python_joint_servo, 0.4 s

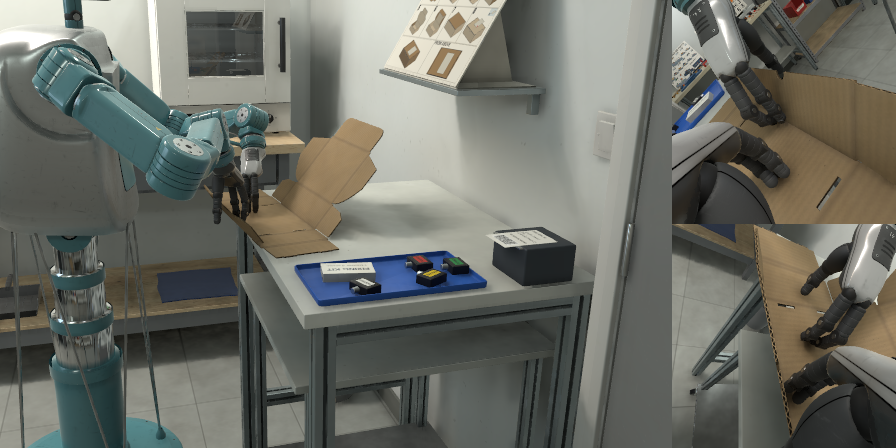R joints 58 43 -74 129 49 -80 27, 348 -117 953, -10 -24 -96, 61 75 -25, 76, tips 14 11 128, 21 103 125, 5 102 126. L joints 44 22 -47 96 70 -79 -44, 420 42 937, 0 -1 -100, 6 100 -1, 72, tips 15 -3 124, 21 -89 125, 4 -90 125. Torso joints 382. Base. Camera 226 -1705 1442, 22 93 -30, 97 -23 1
right.servo_j([1.004, 0.752, -1.298, 2.246, 0.858, -1.393, 0.480])
right.gripper.move(0.076)
right.move_thumb(0.014, 0.011, 0.128)
right.move_index(0.021, 0.103, 0.125)
right.move_middle(0.005, 0.102, 0.126)
left.servo_j([0.763, 0.393, -0.826, 1.670, 1.222, -1.385, -0.768])
left.gripper.move(0.072)
left.move_thumb(0.015, -0.003, 0.124)
left.move_index(0.021, -0.089, 0.125)
left.move_middle(0.004, -0.090, 0.125)
torso.move(0.382)
base.move(0.000, 0.000, 0.000)

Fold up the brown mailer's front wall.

right.servo_j([0.974, 0.763, -1.304, 2.309, 0.811, -1.428, 0.566])
right.gripper.move(0.094)
right.move_thumb(0.015, -0.007, 0.124)
right.move_index(0.021, 0.102, 0.126)
left.servo_j([0.761, 0.393, -0.827, 1.665, 1.223, -1.384, -0.775])
left.gripper.move(0.070)
left.move_thumb(0.015, -0.004, 0.124)
